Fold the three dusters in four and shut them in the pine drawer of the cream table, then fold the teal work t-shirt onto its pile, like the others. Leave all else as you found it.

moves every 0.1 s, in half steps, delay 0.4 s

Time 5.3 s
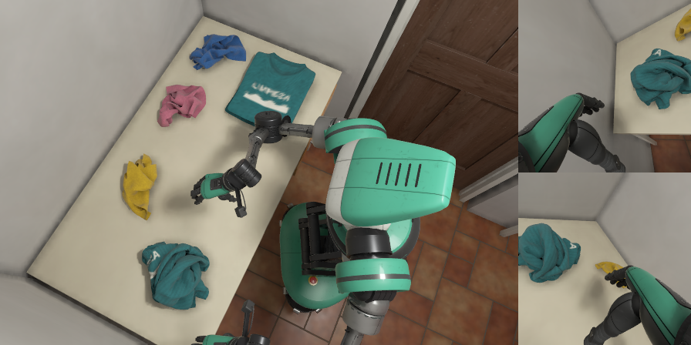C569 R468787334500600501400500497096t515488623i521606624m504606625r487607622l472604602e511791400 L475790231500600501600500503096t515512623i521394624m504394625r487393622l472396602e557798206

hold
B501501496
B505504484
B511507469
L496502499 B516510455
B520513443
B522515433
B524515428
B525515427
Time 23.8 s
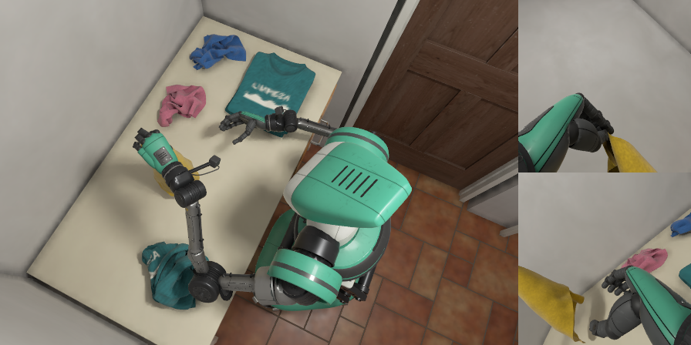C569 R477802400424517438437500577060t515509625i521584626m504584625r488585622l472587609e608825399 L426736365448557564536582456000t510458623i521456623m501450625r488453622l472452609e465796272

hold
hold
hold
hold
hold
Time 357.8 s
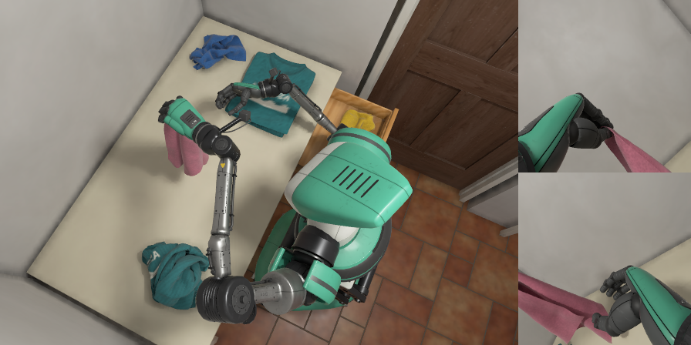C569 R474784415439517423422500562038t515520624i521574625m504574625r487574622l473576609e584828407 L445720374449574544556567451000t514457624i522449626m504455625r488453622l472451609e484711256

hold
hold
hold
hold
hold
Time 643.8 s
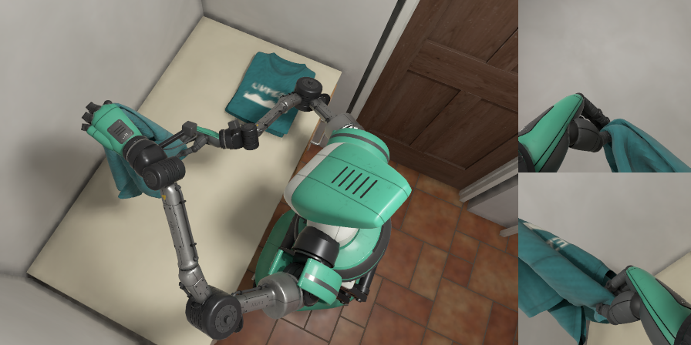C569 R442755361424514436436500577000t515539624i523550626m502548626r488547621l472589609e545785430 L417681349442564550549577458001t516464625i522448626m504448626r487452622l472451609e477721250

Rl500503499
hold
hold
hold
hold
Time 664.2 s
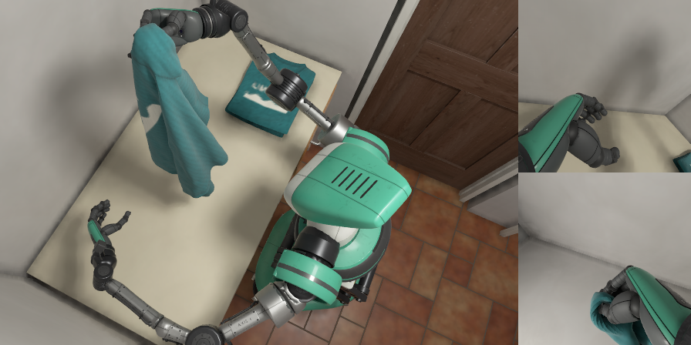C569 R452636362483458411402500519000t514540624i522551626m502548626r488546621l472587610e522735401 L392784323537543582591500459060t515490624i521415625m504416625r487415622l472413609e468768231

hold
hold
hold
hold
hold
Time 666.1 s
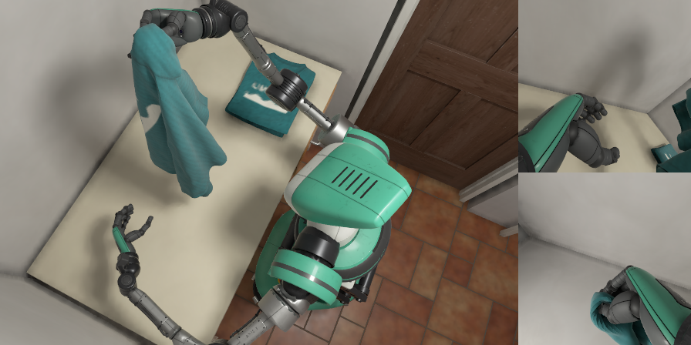C569 R452637362483458411402500519000t514540624i522551626m502548626r488546621l472587610e522735401 L409792322544528586589500455060t515490624i521415625m504416625r487415622l472413609e477777221

L516506499e508510496
hold
hold
hold
hold
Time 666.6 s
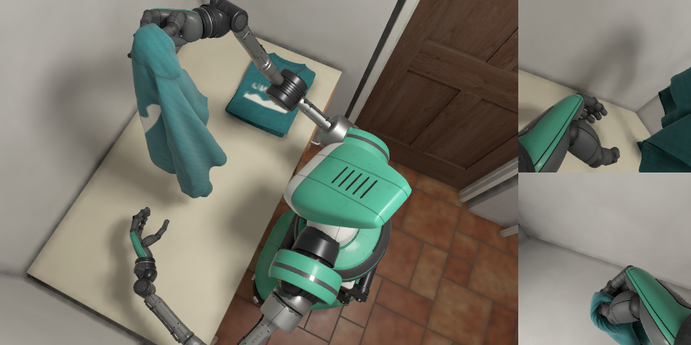C569 R452637362483458411402500519000t514540624i522551626m502548626r488546621l472587610e522735401 L419798321547517586588500452060t515490624i521415625m504416625r487415622l472413609e483782215

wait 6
Lt500499500i500501500m500501500r500501500l500501500
L494496508501504498500t500494500i500505500m500505500r500505500l500506500
L488492516501508498500
L478488526501514498500t500496500i500502500m500501500r500504500e470532543
L472486534502518497500t501486498i500507499m500504499e463542560
L468486539504520495500t500497500i500502500m500502500e458538573
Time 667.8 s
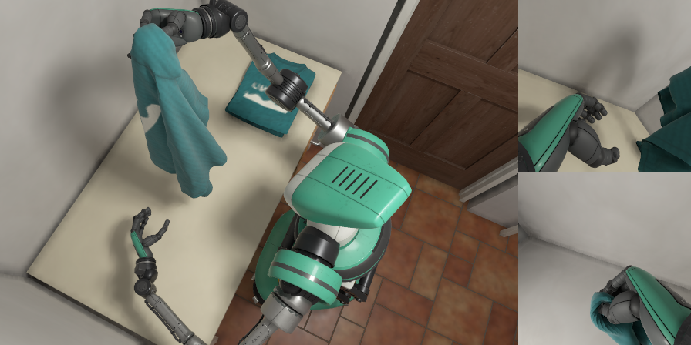C569 R452637362483458411402500519000t514540624i522551626m502548626r488546621l472587610e522735401 L419797321548517586587500451059t515490624i521416625m504417625r487416622l472414609e483782215

L468482539505520496500t501489499i500507500m500505500e457528578
L470480537504520498500t499507501i500498501m500499500e459520584
L472484537504518498500e463514587
L477484530502514497500m500498500e471504576
L485490524502510497500t500503500
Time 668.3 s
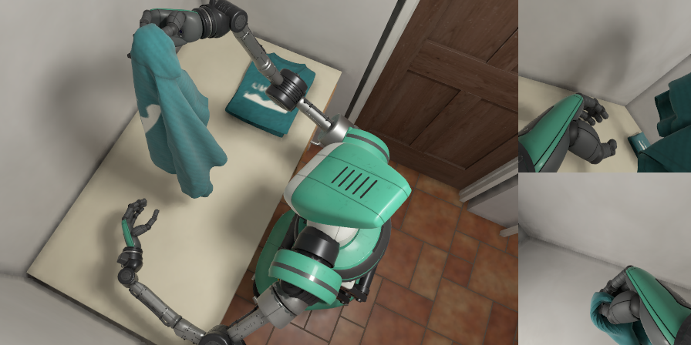C569 R452637362483458411402500519000t514540624i522551626m502548626r488546621l472587610e522735401 L414795328559513579580499440040t516478623i521424625m504422625r487421622l472419609e475790228

L492494511501506498500
hold
hold
hold
hold
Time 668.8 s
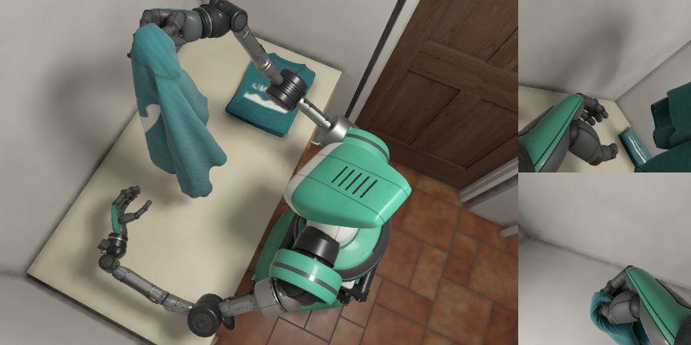C569 R452637362483457411402500519000t514540624i522551626m502548626r488546621l472587610e522735401 L408790336572508569570500428048t515485624i521422626m504422625r487421622l472419609e466793248

hold
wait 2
L509496502503498500500t500498500i500502500m500501500r500502500l500502500
L518492503504496498500t501496500
L526488505505492496500t501489499i500506499m500503500e520522467
L534484508506490495500t500498500i500502500m500501500e526528465
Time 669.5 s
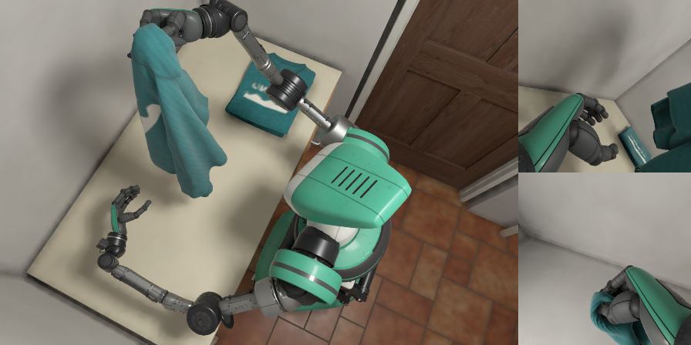C569 R452637362483458411402500519000t514540624i522551626m502548626r488546621l472587610e522735401 L408790336572509569569499428048t515485624i521422626m504422625r487421622l472419609e465792250

L536486509506490495500t500503500i500499500e528526463
L536484512506490495500
L532486514508490493500t500503500e525522474
L531486516509490494500e523526482
L530488517509490494500e522522484
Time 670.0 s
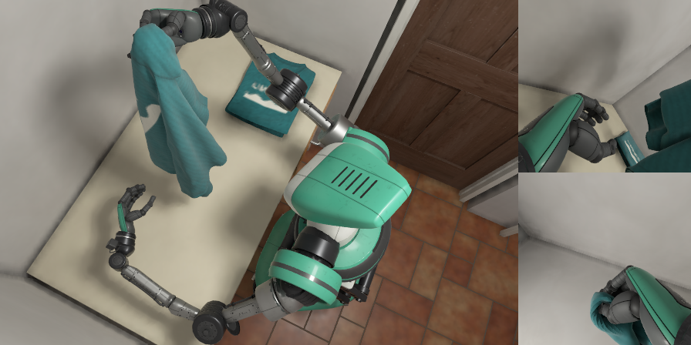C569 R452637362483458411402500518000t514540624i522551626m502548626r488546621l472587610e522735401 L413788338568504573573500432039t515479624i521426625m504424625r487423622l472421609e469797243

L528488519508490493500e519516484
L526488522506490495500
L525490524506490495500
L522490524505492496500
L524492525504494498500
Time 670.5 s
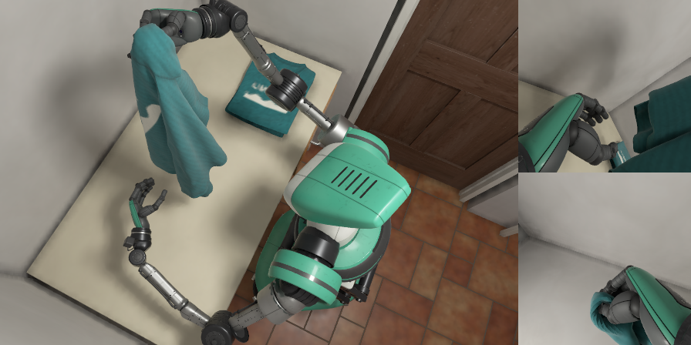C569 R452637362483458411402500519000t514540624i522551626m502548626r488546621l472587610e522735401 L421784342560495579580501439044t515483624i521424625m504423625r487423622l472421609e475802237

L524492528504494498500
L521492528505494496500
L516494525504494498500
L511496518
L507496510501498498500
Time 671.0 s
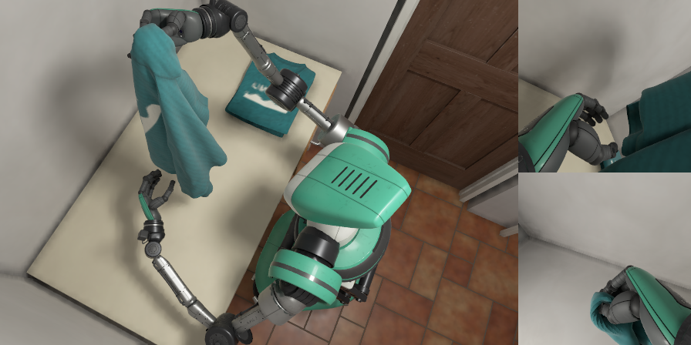C569 R452637362483458411402500519000t514540624i522551626m502549626r488546621l472587610e522735401 L427782349554489583584500446044t515483624i521424625m504423625r487423622l472421609e478805235

hold
hold
hold
L506500499
L511500498
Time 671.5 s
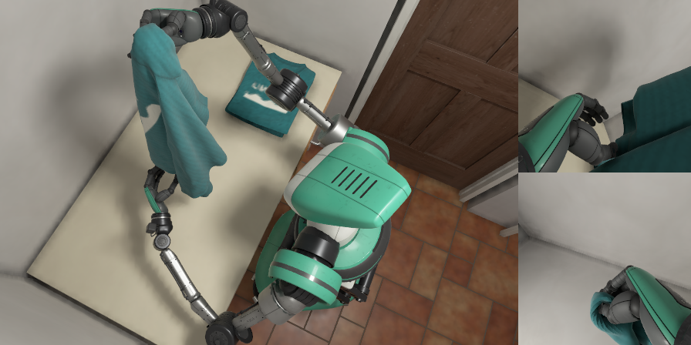C569 R452637362483457411402500519000t514540624i522551626m502549626r488546621l472587610e522735401 L430780354551486585586500449044t515483624i521424625m504423625r487423622l472421609e478806236

L518498496
L521496496
L521496498
L519498502
L515498506
L511496508
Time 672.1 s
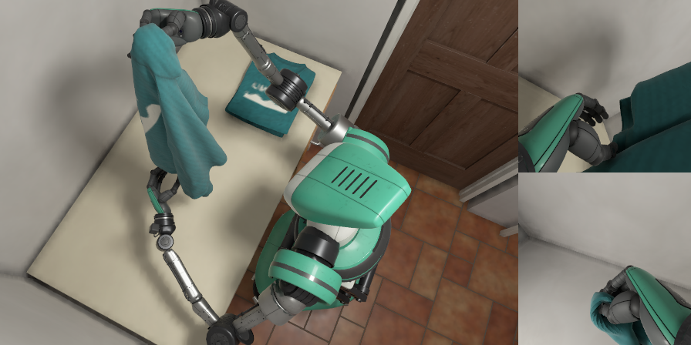C569 R452637362483458411402500519000t514540624i522551626m502549626r488546621l472587610e522735401 L432780354551486585586500449044t515483624i521424625m504423625r487423622l472421609e479806235

L512496511
L510496513
L511496516
L510496517e491492506
L511496518e491492506
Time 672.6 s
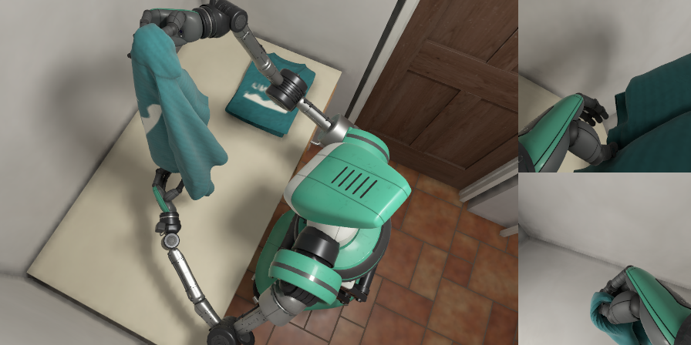C569 R452637362483458411402500519000t514540624i522551626m502549626r488546621l472587610e522735401 L437780355551486585586500449044t515483624i521424625m504423625r487423622l472421609e480805233

L511496518e492494507
L511496516e494496508
L506498512e495498506
L504498505e495498504
Le497498500
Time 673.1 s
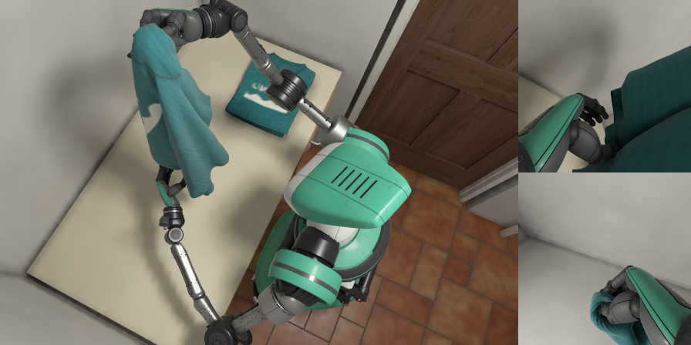C569 R452637362483458411402500519000t514540624i522551626m502549626r488546621l472587610e522735401 L440779359551486585586500449044t515483624i521424625m504423625r487423622l472421609e478804234

R501498498
hold
hold
hold
hold
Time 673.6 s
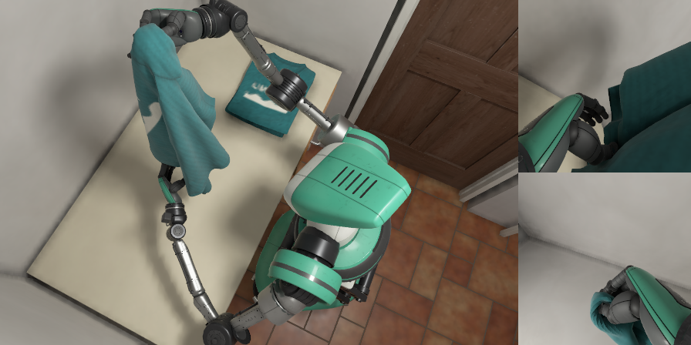C569 R452637362483457411402500519000t514540624i522551626m502549626r488546621l472587610e522735401 L441779361551486585586500449044t515483624i521424625m504423625r487423622l472421609e477804236

hold
hold
hold
hold
hold
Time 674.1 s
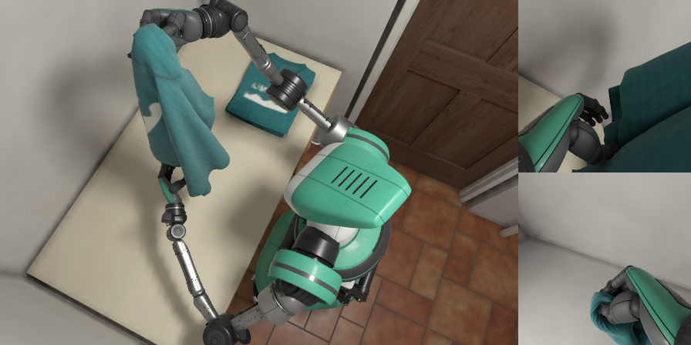C569 R452637362483458411402500519000t514540624i522551626m502549626r488546621l472587610e522735401 L441779361551486585586500449044t515483624i521424625m504423625r487423622l472421609e477803236

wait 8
R504498498 L494502495500504500500
R505498496500498500500 L484506491500510500500
R508500496500496500500 L473508482500514500500
R511500496500494500500 L470510477500516500500
R512498494500494500500 L469510474500518500500
R512498494500494500500 L474510478500520500500
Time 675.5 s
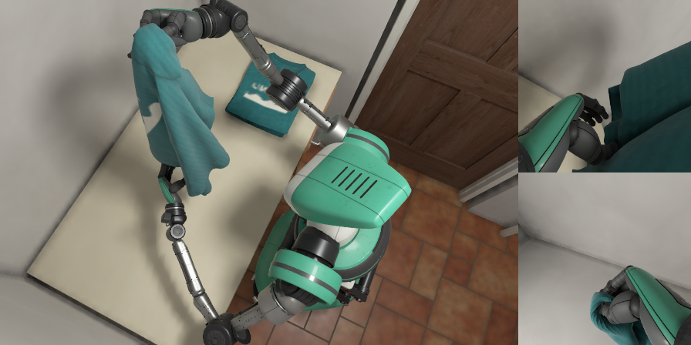C569 R453636362483458411402500518000t514540624i522551626m502549626r488546621l472587610e522735401 L440779361552486585585500448044t515483624i521424625m504423625r487423622l472421609e477804236

R513498492 L478506479502520501500
R514500495500496500500 L482506481500520500500
R515500494500494500500e504502508 L487504488500520500500
R515498494500492500500 L490502490500520500500
R515498494500492500500 L495500494500520500500
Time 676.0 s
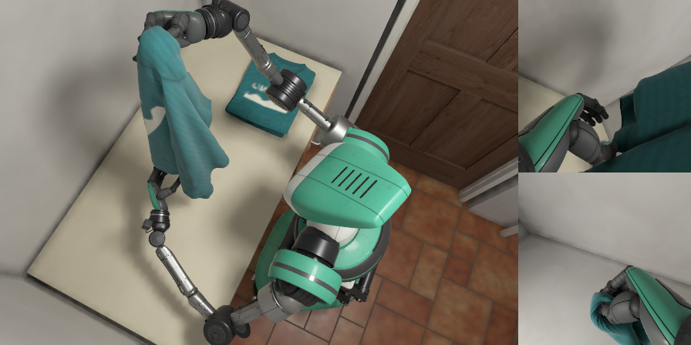C569 R455636360487458410401500514000t514540624i522551626m502549626r488546621l472587610e522735401 L433782355564486576576500435044t515483624i521424625m504423625r487423622l472421609e476807241

R514498491500492500500 L498500493499522502500
R514500491500492500500 L502500494499522502500
R516498492500492500500 L506498492500522500500
R516498492500492500500 L509498492500524500500e489496534
R517498490500492500500 L510500490500524500500e491496536
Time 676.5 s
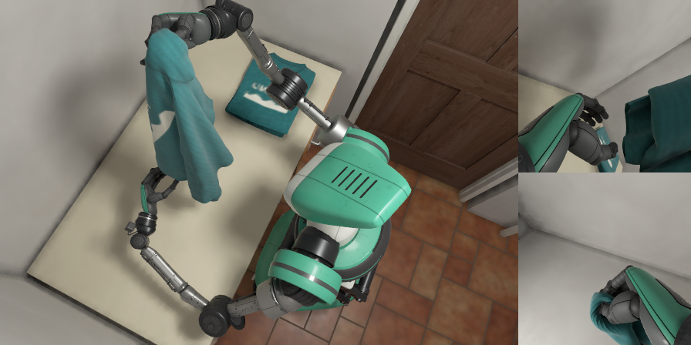C569 R459636359492458410400500509000t514540624i522551626m502549626r488546621l472587610e522736402 L430783351576486564565500424044t515483624i521424625m504423625r487423622l472421609e472805249

R517500490500490500500 L514498491500524500500
R519498492500490500500 L517498490500522500500
R519498492499492502500 L520498490500522500500
R519498492499492502500 L521500488500522500500
R513498492500494500500 L519498492499520502500
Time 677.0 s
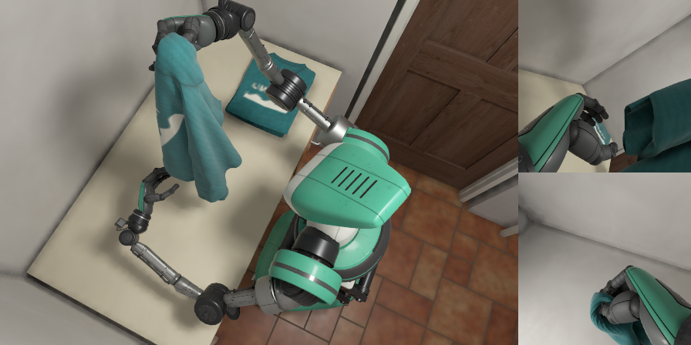C569 R463637357498458409400500502000t514540624i522551626m502549626r488546621l472587610e522736402 L432783349587486547547500412044t515483624i521424625m504423625r487423622l472421609e469804257

R509500494500496500500 L516498495499514502500
L510498497500508500500
R504498498500498500500
hold
hold
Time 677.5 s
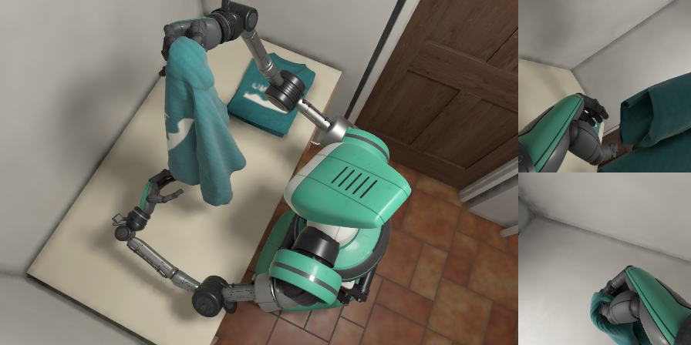C569 R467636355505458410400500494000t514540624i522551626m502549626r488546621l472587610e521737401 L437782345595486528529500404044t515483624i521424625m504423625r487423622l472421609e467801262

R500500500
hold
hold
hold
hold
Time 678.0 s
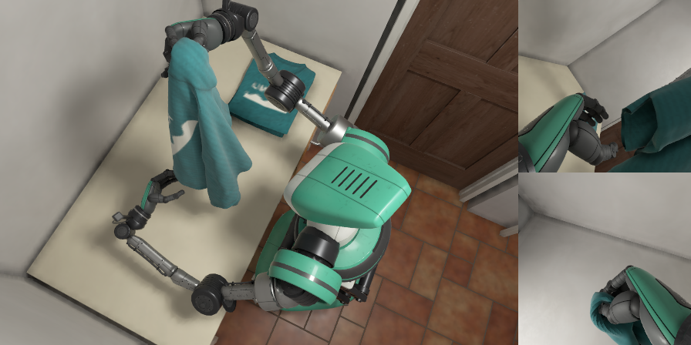C569 R468636354507458410400500493000t514540624i522552626m502549626r488546621l472587610e521737401 L439782345596486523524500403044t515483624i521424625m504423625r487423622l472421609e467801263

hold
hold
hold
hold
hold
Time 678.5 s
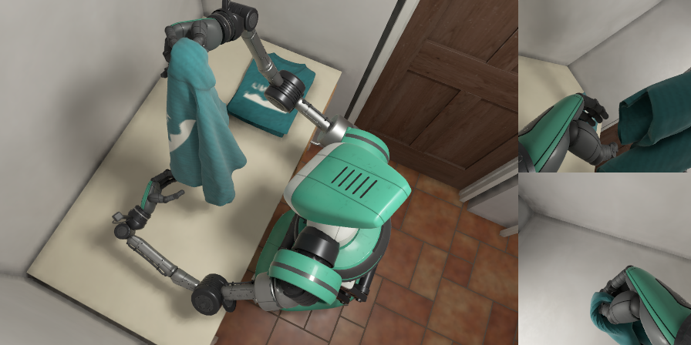C569 R468637354507458410400500493000t514540624i522552626m502549626r488546621l472587610e521737401 L439782345596486523524500403044t515483624i521424625m504423625r487423622l472421609e467801263

hold
hold
hold
hold
hold
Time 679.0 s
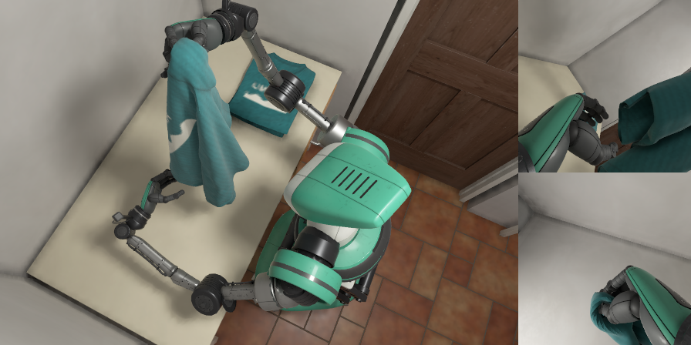C569 R468637354507458410400500493000t514540624i522552626m502549626r488546621l472587610e521737401 L439782345596486523524500403044t515483624i521424625m504423625r487423622l472421609e467801263

hold
hold
hold
hold
hold
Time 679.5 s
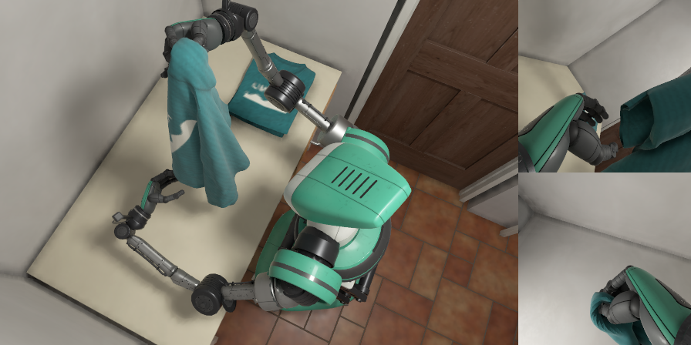C569 R468637354507458410400500493000t514540624i522552626m502549626r488546621l472587610e521737401 L439782345596486523524500403044t515483624i521424625m504423625r487423622l472421609e467801263

hold
hold
hold
hold
hold
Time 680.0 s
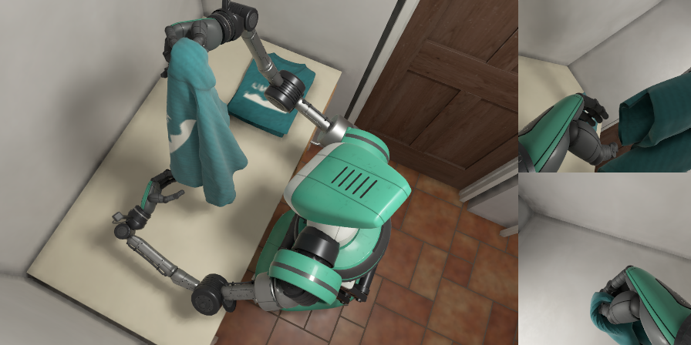C569 R468637354507458410400500493000t514540624i522552626m502549626r488546621l472587610e521737401 L439782345596486523524500403044t515483624i521424625m504423625r487423622l472421609e467801263

hold
hold
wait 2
L506500502
L512500501
L518498503
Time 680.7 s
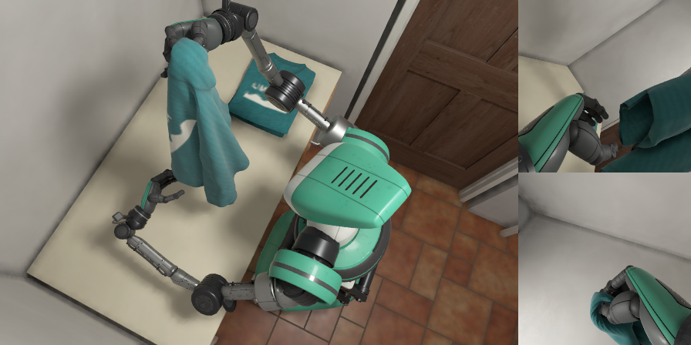C569 R468637354507458410400500493000t514540624i522552626m502549626r488546621l472587610e521737401 L439782345596486523524500403044t515483624i521424625m504423625r487423622l472421609e467801263

L522498504
L524498505
L524498505
L524498505
L522498504
L520498503500498500500
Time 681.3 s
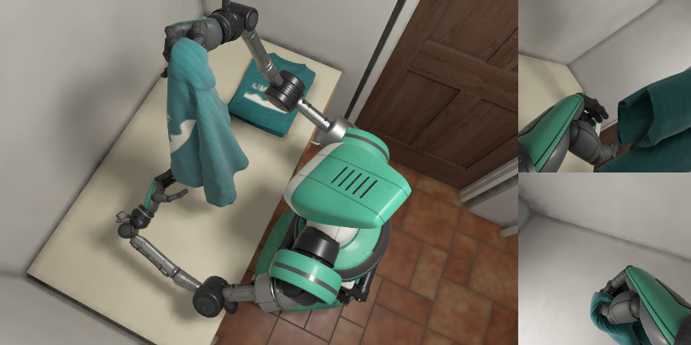C569 R468637354507458410400500493000t514540624i522552626m502549626r488546621l472587610e521737401 L442782345596486523524500403044t515483624i521424625m504423625r487423622l472421609e468803261

L519498504
L519496504
L519496504
L519496504
L519496504
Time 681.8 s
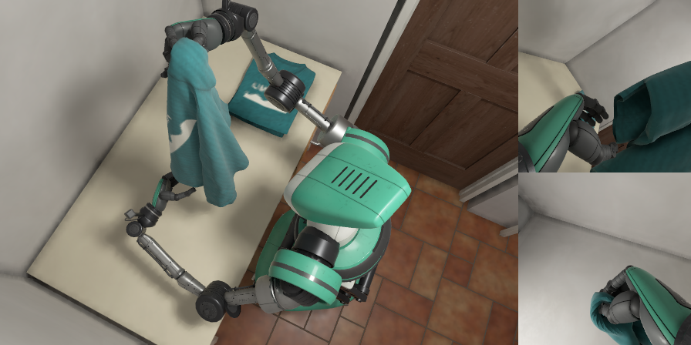C569 R468637354507458410400500493000t514540624i522552626m502549626r488546621l472587610e521737401 L448782347596486524524500403044t515483624i521424625m504423625r487423622l472421609e470806258

L518492503e501498488
L518488503
L513488502
L509490502
L504494501
